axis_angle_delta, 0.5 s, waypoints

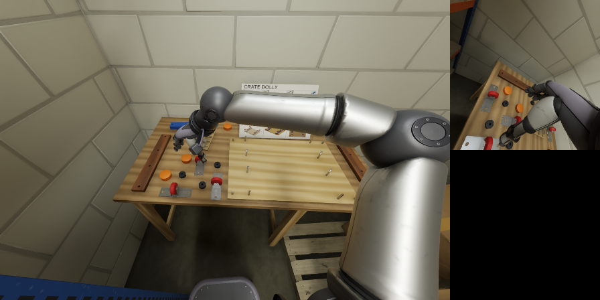R 447 79 278, -1 0 -100, 53 85 -1, 81, tips 13 -10 103, 18 89 104, 3 90 105, -11 90 102. Base. Head -4 46. Camera 131 -6 609, 70 -4 -72, -6 -100 0

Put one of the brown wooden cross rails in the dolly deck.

position: 2.2 16.0 0.1; rotation: 0.03 -0.03 1.00 16.1
base: 0.2 0.0 0.0
